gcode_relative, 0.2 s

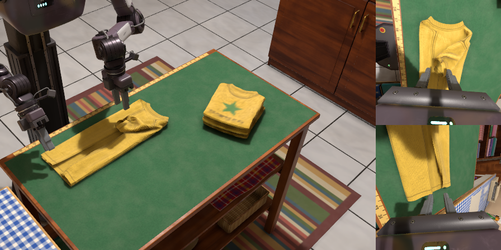R 375 -222 77, 66 0 -75, 75 0 66, 26. L 377 64 97, 17 0 -99, 99 0 17, 40. Base. Camera 1338 -623 1121, -49 53 -69, 69 72 6

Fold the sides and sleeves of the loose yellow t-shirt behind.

T2 G91 G1 X2.1 Y1.8 Z-4.7 A-0.5 B0.9 C-2.0 S49.6
